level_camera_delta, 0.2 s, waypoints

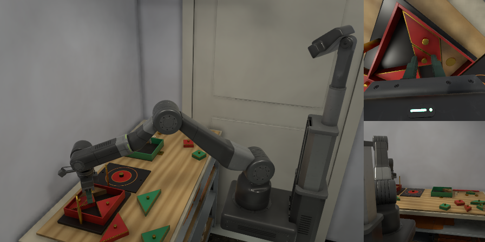R -385 834 996, 0 100 0, -36 0 93, 30. Base. Camera 896, 0 43 90, 100 0 0

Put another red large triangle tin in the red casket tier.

R501476499500501500500 B500500500
